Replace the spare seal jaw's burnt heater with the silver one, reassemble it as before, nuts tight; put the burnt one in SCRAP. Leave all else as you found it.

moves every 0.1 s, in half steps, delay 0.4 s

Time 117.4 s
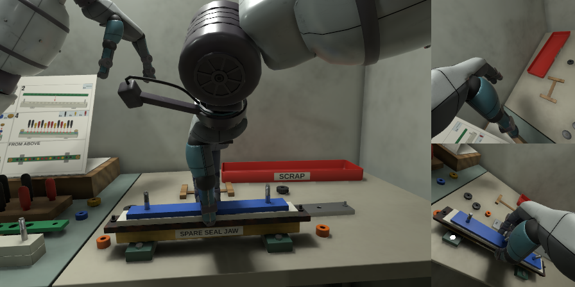C510 R499539352500600503497497600035t522528654i534583656m509583655e595445272 L450479417500600500446500416119t521514652i530370654m506370654e367513375

R502476500t502520495i499488497m500493498
R500464500t503521494m500492497
R500456500e497466491
R500454500t502523493i498487496m500491497e498458490
R500458500
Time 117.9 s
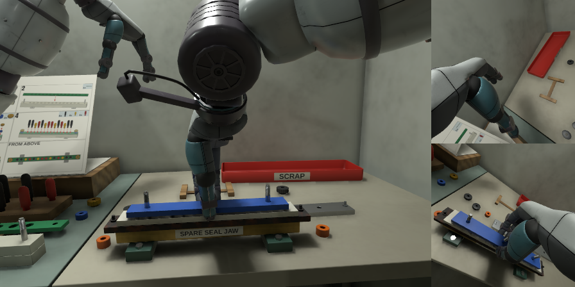C510 R499538352500600503496497600026t521534652i533580654m508581653e596444271 L450479417500600500446500416119t521514652i530370654m506370654e367513375

R500464500
R500476502
R500490500
hold
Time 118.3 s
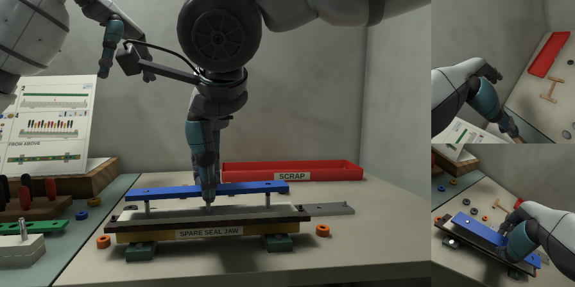C510 R499530352500600503496497600026t522534653i534580655m509581654e595438270 L450479417500600500446500416119t521514652i530370654m506370654e367513375

hold
R499500522
R497502546
R497504572e475500545
